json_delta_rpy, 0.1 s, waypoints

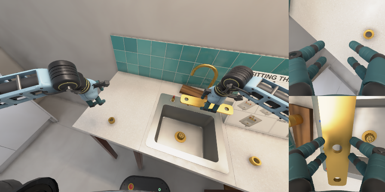R 493 -291 998, 26 -3 -97, -94 22 -26, 44, tips 18 -29 131, 19 31 130, -19 31 130, -19 -30 131. L 454 252 1057, 45 3 -89, -84 -30 -44, 44, tips 19 30 131, 19 -30 131, -19 -30 131, -19 30 131. Base. Head 4 49. Camera 132 5 1443, 66 5 -75, 8 -100 0

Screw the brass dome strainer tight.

{"right": {"position": {"x": 89.7, "y": -19.2, "z": -20.0}, "rotation": {"roll": 0.0, "pitch": -0.7, "yaw": -0.1}, "grip": 0.27, "thumb": {"thumb_x": 0.0, "thumb_y": 16.1, "thumb_z": -3.6}, "index": {"index_x": 0.0, "index_y": -26.9, "index_z": -9.4}, "middle": {"middle_x": 0.0, "middle_y": -22.0, "middle_z": -6.5}, "ring": {"ring_x": 0.0, "ring_y": 21.0, "ring_z": -5.6}}, "left": {"position": {"x": -0.4, "y": -0.6, "z": -0.2}, "rotation": {"roll": 0.1, "pitch": -0.1, "yaw": 0.1}, "index": {"index_x": 0.0, "index_y": -0.1, "index_z": -0.1}, "middle": {"middle_x": 0.0, "middle_y": -0.2, "middle_z": 0.4}, "ring": {"ring_x": 0.0, "ring_y": 0.5, "ring_z": -0.1}}, "base": {"forward": 0.0, "left": 0.3, "turn_left": 0.0}}
